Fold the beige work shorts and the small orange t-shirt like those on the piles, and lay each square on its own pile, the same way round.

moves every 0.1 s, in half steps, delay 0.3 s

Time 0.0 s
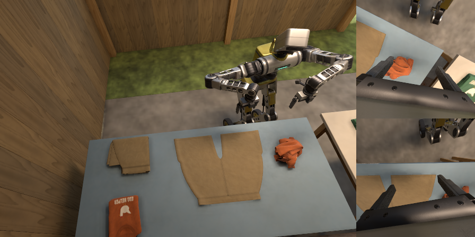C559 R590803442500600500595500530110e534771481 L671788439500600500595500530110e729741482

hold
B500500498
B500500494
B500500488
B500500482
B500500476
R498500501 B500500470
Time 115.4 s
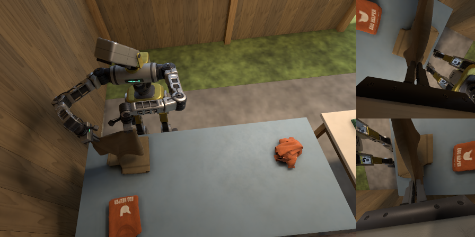C559 R361771378520598506526500403007e307744426 L404771391480598495474499597006e481735417

hold
hold
hold
hold
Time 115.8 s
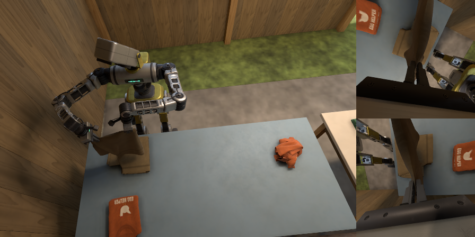C559 R361771378520598506526500403007e307744426 L404771391480598495474499597006e481735417

hold
hold
hold
hold
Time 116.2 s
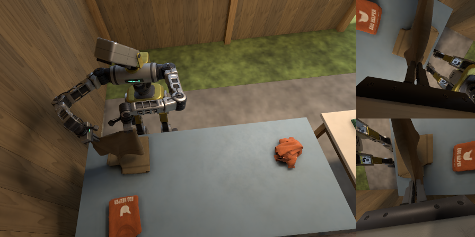C559 R361771378520598506526500403007e307744426 L404771391480598495474499597006e481735417

hold
hold
hold
hold
hold
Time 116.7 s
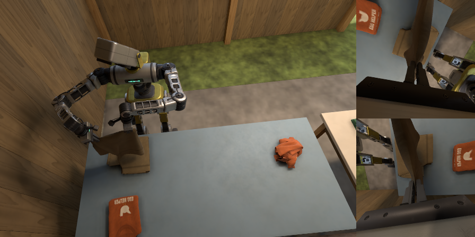C559 R361771378520598506526500403007e307744426 L404771391480598495474499597006e481735417

R502500489497500499500 L503500486497500499500
R505500478494502499500 L507500471494502499500
R507500467494504499500 L511500459494504499500
R510502457492504498500 L514502448492504498500
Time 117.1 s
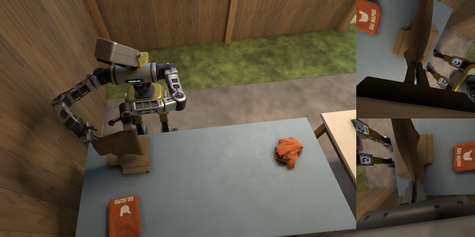C559 R361771378520598505526500403007e307744426 L404771390480598495474500597006e481735417

R513502451489504498500 L516504437489504498500
R513504446487506499500 L517504431487506499500
R512506442487506499500 L518504429486508497500
R513508439484506498500 L518508426485506495500
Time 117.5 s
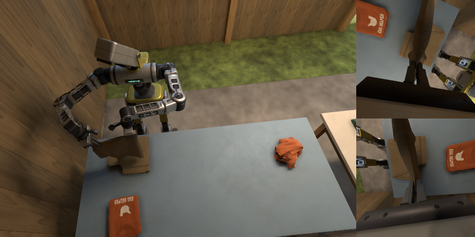C559 R363771371521598501523496403007e310743424 L406771382481598491477504597006e481735416

R513512439483508497500 L515510425483506497500
R511514440483508497500 L515512428484508498500
R510514443483508497500 L514514434484508498500
R510516446483508497500 L512516437483508497500
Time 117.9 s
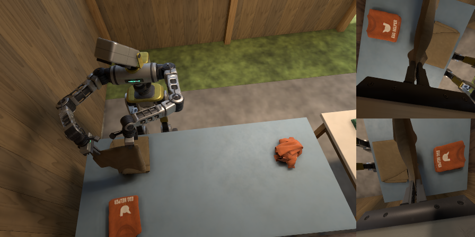C559 R366773356522597488518484403007e316744420 L410773364482597481482516597006e478736416

R508516450484508498500 L510516443483508497500
R505516453484508498500 L508516450483506497500
R504520459484504498500 L506518458484504498500
R503522465486502497500 L505522463486502500500
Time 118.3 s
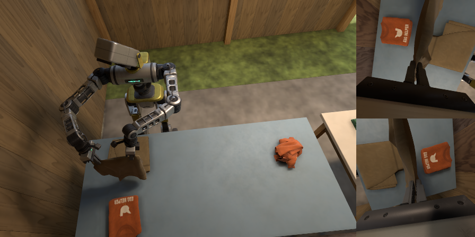C559 R368777344524594476511473404006e320745417 L413777349482594471489527596006e474738415

R503524472487502499500 L502524470487500499500
R502524477490502499500 L502524477489500498500
R502520484493500500500 L502520484493500500500
R502514489493500500500 L502514489496500501500
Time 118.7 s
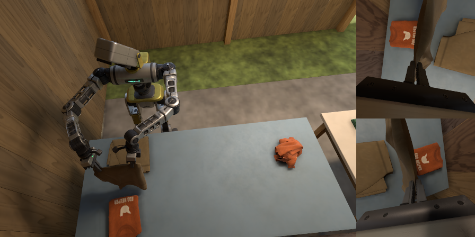C559 R369781335524591466508463408006e323748416 L414781340482591462492537592006e472741414

R501508494 L502506496
L500502500497500499500
hold
hold
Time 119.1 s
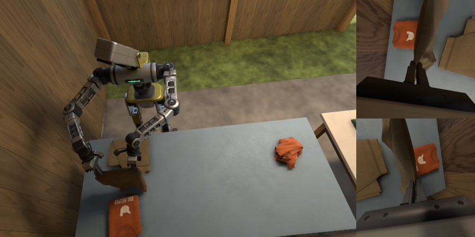C559 R370786332524589461508458410006e323751416 L415786337483589458492542591006e472744414

hold
hold
hold
R498498501
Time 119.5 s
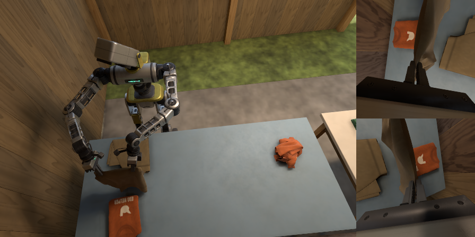C559 R369786332524589461508458410006e323751416 L414786337483589457492542590006e472744414

hold
hold
R500498500
hold
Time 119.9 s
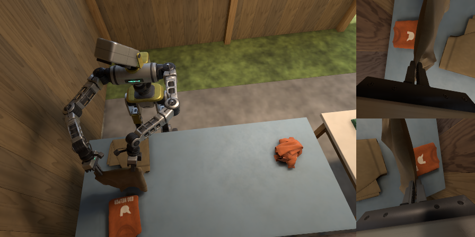C559 R369786332524589461508458410006e323751416 L414786337483589457492542590006e472744414

hold
hold
hold
hold
hold
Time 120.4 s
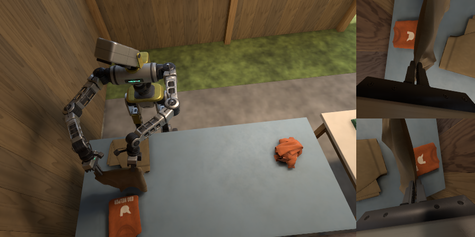C559 R369786332524589461508458410006e323751416 L414786337483589457492542590006e472744414

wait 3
R498500501 L499500503
R499508510 L499508510
R498516518 L499516520
R497520524 L499520524
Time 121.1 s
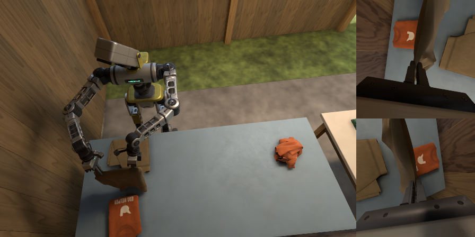C559 R369786332524589461508458410006e323751416 L414786337483589457492542590006e472744414

R496520527 L498520526
R496522527 L498520526
R496522527 L497522528
R497524528 L498524530
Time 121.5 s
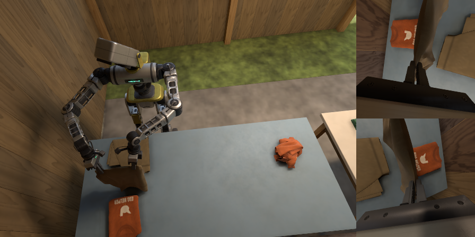C559 R369789335524589460508458410006e319753418 L414789340483589457492542590006e476745414

R496524531497500499500 L498524530
R496524531 L496524531499500498500
R496524534 L498524533
R496524534 L499524534
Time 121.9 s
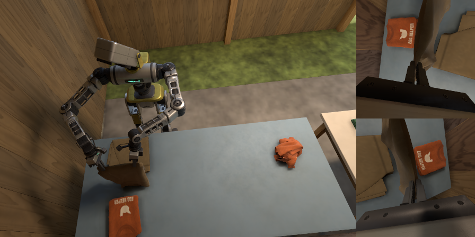C559 R369794342524588460507457410006e314755421 L413795347483588457492543590006e480747415

R496524534 L499524534498500501500
R497524535 L497524535
R495524537 L496524538
R495524537497500499500 L496524538
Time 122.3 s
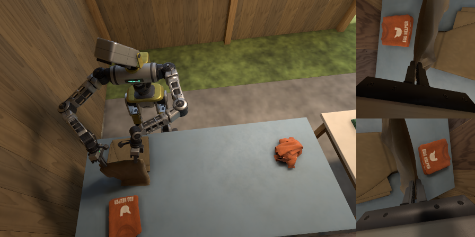C559 R368799349524588459507456410006e308758426 L413799354483588456493543590006e484749416

R496524538 L496524538499500498500
R496524541 L498524540
R496522541 L496522541
R496522541 L497522543498500501500
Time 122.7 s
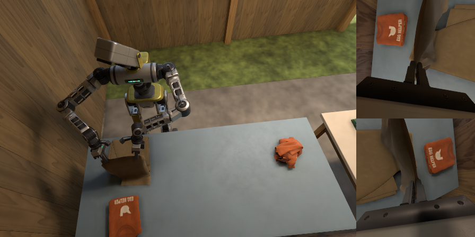C559 R367806358525587458507455411006e303761430 L412806363483588455492544589006e487751417

R496522541498500501500 L497522543497500499500
R497524543 L497524543
R494524542497500499500 L496524541
R496524541 L498522540498500501500
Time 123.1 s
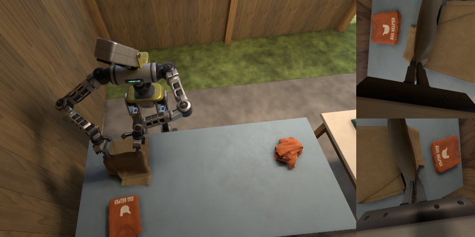C559 R366811367524587458507455411006e298762436 L411811372483587454492545589006e489754417

R496524541 L498524540
R496524538e485498522 L498524540499500498500e499508498
R495524537 L496524538
R495524537497500499500 L495526537
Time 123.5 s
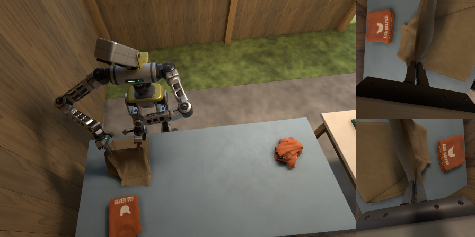C559 R366816376525587456507454412006e294764442 L411816381483587453492546588006e491757418

R495526537 L497526535498500501500
R496528534 L497526535497500499500
R498528533 L499526534
R498526533498500501500 L498526533
